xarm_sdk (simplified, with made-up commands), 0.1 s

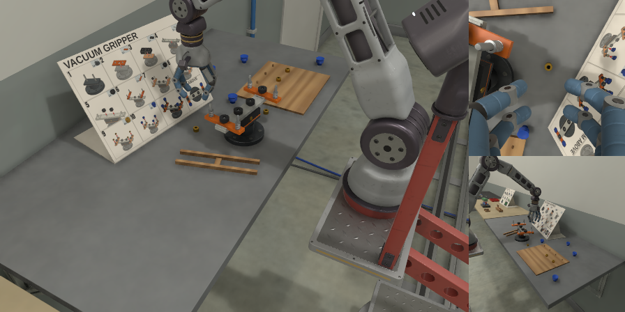R 846 -34 132, -1 0 -100, 97 26 -1, 44, tips 19 -31 147, 18 29 147, -18 28 146, -18 -29 146. Base. Camera 270 809 750, 36 -67 -65, -88 -47 0
arm.set_servo_cartesian([846.4, -33.6, 132.5, -179.5, -0.2, 105.0])
arm.set_gripper_position(296)
arm.move_thumb(18.6, -30.6, 146.6)
arm.move_index(18.4, 29.3, 146.7)
arm.move_middle(-18.4, 28.5, 146.3)
arm.move_ring(-18.4, -28.6, 146.4)
base.move(0.0, 0.0, 0.0)

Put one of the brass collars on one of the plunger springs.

arm.set_servo_cartesian([849.4, -34.8, 81.3, -179.8, 0.0, 105.0])
arm.set_gripper_position(300)
arm.move_thumb(18.6, -30.5, 146.8)
arm.move_index(18.4, 30.5, 146.6)
arm.move_middle(-18.4, 29.5, 146.1)
arm.move_ring(-18.4, -29.8, 146.2)
base.move(0.1, -0.2, 0.0)
